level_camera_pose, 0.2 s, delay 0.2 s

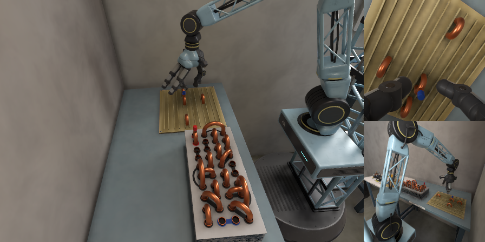R 17 547 878, -5 100 -4, -86 -7 -51, 33, tips 0 -29 176, 30 122 159, 0 27 178, -30 125 157. Base. Camera 694, -3 66 75, 100 5 0
R504637470495600496414493449033t500500500i500500500m500500500r500500500 B500500500

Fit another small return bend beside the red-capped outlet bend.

R499641488493600498403493478033i500503497
